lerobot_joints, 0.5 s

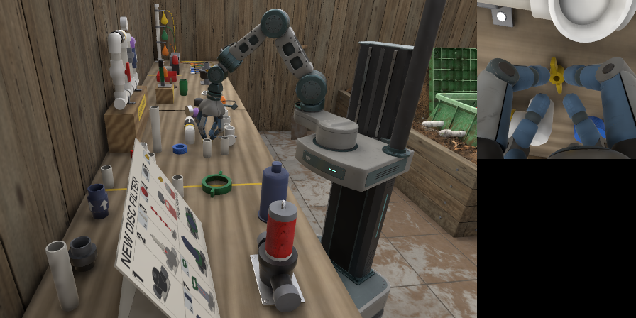R joints 98 -49 28 111 -1 32 -74, 310 -468 45, 12 -10 -99, 90 43 6, 29, tips 0 -24 158, 24 0 157, 0 25 157, -25 0 158. Torso joints 573. Base. Camera 990 677 558, -54 -73 -43, -81 58 4
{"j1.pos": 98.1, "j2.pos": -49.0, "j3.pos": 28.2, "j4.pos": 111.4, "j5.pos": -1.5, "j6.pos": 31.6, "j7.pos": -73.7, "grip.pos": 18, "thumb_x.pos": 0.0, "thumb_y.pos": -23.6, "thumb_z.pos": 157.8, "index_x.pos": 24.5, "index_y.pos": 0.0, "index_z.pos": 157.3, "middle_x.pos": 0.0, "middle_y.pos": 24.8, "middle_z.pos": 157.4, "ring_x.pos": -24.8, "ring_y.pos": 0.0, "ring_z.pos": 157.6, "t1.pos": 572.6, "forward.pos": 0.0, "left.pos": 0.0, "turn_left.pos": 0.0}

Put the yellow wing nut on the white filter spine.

{"j1.pos": 97.8, "j2.pos": -48.8, "j3.pos": 31.6, "j4.pos": 112.1, "j5.pos": -1.4, "j6.pos": 27.3, "j7.pos": -73.8, "grip.pos": 1, "thumb_x.pos": 0.0, "thumb_y.pos": -14.0, "thumb_z.pos": 157.2, "index_x.pos": 15.6, "index_y.pos": 0.0, "index_z.pos": 156.1, "middle_x.pos": 0.0, "middle_y.pos": 16.1, "middle_z.pos": 157.4, "ring_x.pos": -15.5, "ring_y.pos": 0.0, "ring_z.pos": 156.4, "t1.pos": 572.6, "forward.pos": 0.1, "left.pos": 0.0, "turn_left.pos": 0.0}
